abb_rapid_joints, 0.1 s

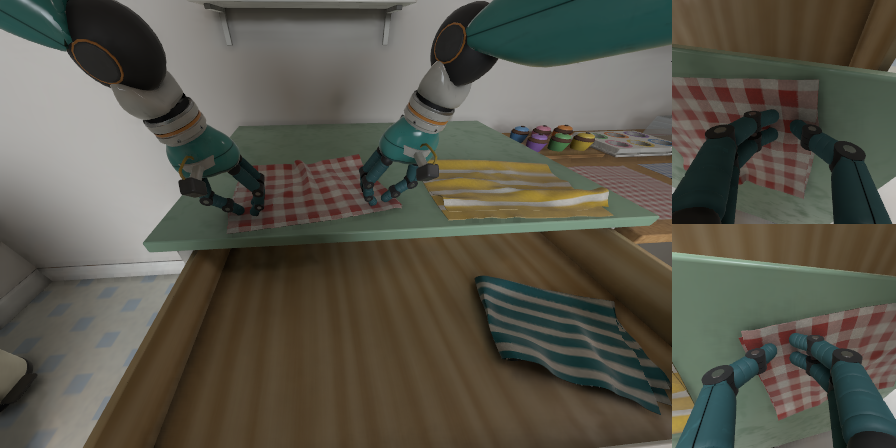R joints 84 20 -84 57 93 -56 -67, 557 53 822, 11 31 -94, -49 84 21, 13, tips 0 -16 146, 12 14 147, -12 14 147. L joints 89 72 -112 112 66 -38 6, 452 275 821, 29 -10 -95, -38 90 -22, 12, tips 0 15 145, 12 -14 146, -12 -14 146. Torso joints 487. Base. Head 17 40. Camera 189 25 1053, 73 23 -64, 30 -96 0
T_ROB_R: MoveAbsJ [84.4,19.9,-84.0,56.8,92.9,-55.6,-67.2], vmax, fine, tool0;
T_ROB_R: g_MoveTo 12.9;
T_ROB_R: Set_thumb [0.0,-16.4,145.6];
T_ROB_R: Set_index [11.5,13.8,146.7];
T_ROB_R: Set_middle [-11.5,13.5,146.6];
T_ROB_L: MoveAbsJ [89.4,72.1,-112.4,111.9,66.0,-37.9,6.0], vmax, fine, tool0;
T_ROB_L: g_MoveTo 11.7;
T_ROB_L: Set_thumb [0.0,15.1,145.2];
T_ROB_L: Set_index [11.5,-13.5,146.1];
T_ROB_L: Set_middle [-11.5,-13.8,146.2];
Set_torso [486.9];
Set_base [0.0,0.0,0.0];
Set_head [17.2,40.2];

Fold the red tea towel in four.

T_ROB_R: MoveAbsJ [84.4,20.0,-84.0,56.8,92.8,-55.6,-67.2], vmax, fine, tool0;
T_ROB_R: g_MoveTo 17.0;
T_ROB_R: Set_thumb [0.0,-19.8,147.5];
T_ROB_R: Set_index [11.5,14.4,146.7];
T_ROB_R: Set_middle [-11.5,13.9,146.8];
T_ROB_L: MoveAbsJ [89.1,72.3,-112.6,111.7,66.0,-37.6,5.6], vmax, fine, tool0;
T_ROB_L: g_MoveTo 20.5;
T_ROB_L: Set_thumb [0.0,23.7,147.3];
T_ROB_L: Set_index [11.5,-14.7,146.5];
T_ROB_L: Set_middle [-11.5,-14.9,146.7];
Set_base [0.1,0.1,0.0];
